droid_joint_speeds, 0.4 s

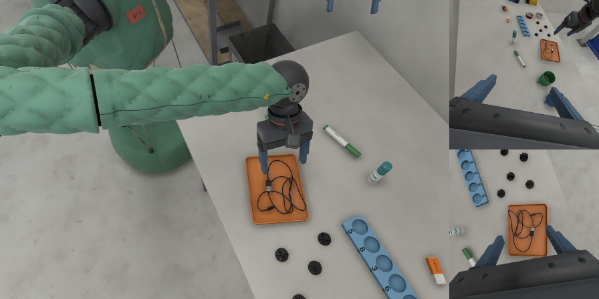R joints -47 135 49 107 93 -77 -82, 800 -324 157, 26 -26 -93, -71 -70 0, 86. L joints 67 36 -31 108 -94 90 -2, 784 134 271, 31 -66 -68, -89 -46 4, 110. Torso joints 460. Camera 830 -667 793, -23 43 -87, 88 48 0

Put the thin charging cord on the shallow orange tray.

[0.12, 0.01, 0.08, 0.00, 0.12, -0.13, -0.04, 0.09, 0.00, 0.00, 0.00, 0.00, 0.00, 0.00, 0.00, 0.00, -0.001]
